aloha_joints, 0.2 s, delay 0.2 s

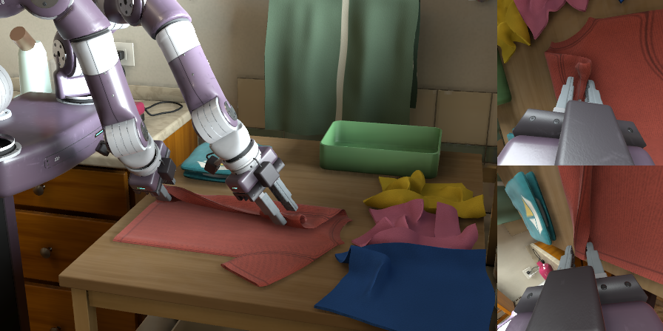R joints -15 -5 77 92 89 43 -68, 306 34 840, 0 70 -71, 0 -71 -70, 26. L joints -34 48 19 73 -56 37 47, 564 -21 841, 49 27 -83, -41 -77 -49, 26. Torso joints 655. Base. Camera 850 -1221 1383, -26 90 -34, 96 28 -1
[-0.601, 0.838, 0.337, 1.272, -0.976, 0.650, 0.819, 0.27, -0.266, -0.083, 1.347, 1.609, 1.558, 0.746, -1.191, 0.28, 0.655, 0.000, 0.000, 0.000]

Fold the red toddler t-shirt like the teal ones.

[-0.596, 0.833, 0.335, 1.275, -0.973, 0.650, 0.810, 0.27, -0.273, -0.090, 1.337, 1.617, 1.556, 0.745, -1.179, 0.28, 0.655, 0.000, 0.000, 0.000]
